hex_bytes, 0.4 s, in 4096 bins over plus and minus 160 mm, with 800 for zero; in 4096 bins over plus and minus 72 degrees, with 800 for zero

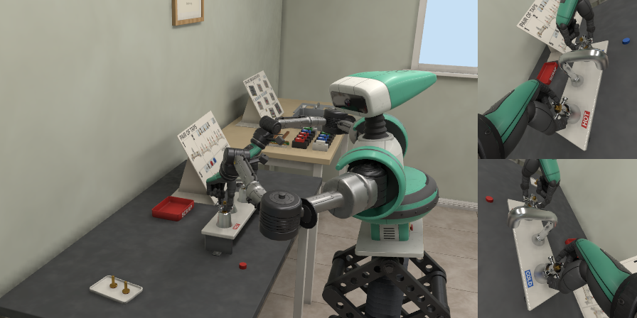R 36 671 1686, 0 100 0, -89 0 -45, 23, tips 15 21 124, 15 73 125, 6 43 74, -10 40 66, -22 39 59. L -30 668 1486, 0 100 0, 46 0 -89, 22, tips 15 -21 124, 15 -73 125, 6 -43 74, -10 -40 66, -22 -39 60. Base. Camera 812, 1 33 94, 100 -2 0

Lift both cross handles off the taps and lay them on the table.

7FA7FB80D800800800CC480182B7FF8007E0801800800800800800800800800800800800800800800800CB47FE7DC801800816800800800800800800800800800800800800800
